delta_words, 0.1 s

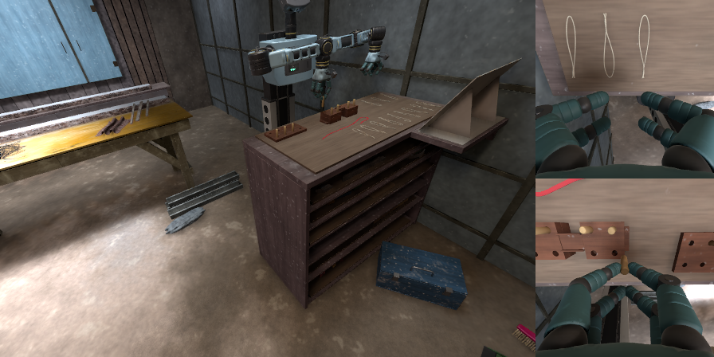R 236 384 1246, -1 100 0, -83 -1 -56, 5, tips 19 -11 131, 19 11 132, -19 7 130, -19 -4 131. L 577 379 1521, 0 100 0, -84 0 -55, 34, tips 19 25 109, 19 -25 110, -19 -25 110, -19 25 110. Base. Camera 1403, -5 57 82, 100 8 0

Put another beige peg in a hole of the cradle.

R right 57 down 2 away 38 tipaway 0 close 5t500512495i500482492m500486493r500515492 L right 0 tipaway 0 open 1t500500500i500500500m500500500r500500500 B500500500
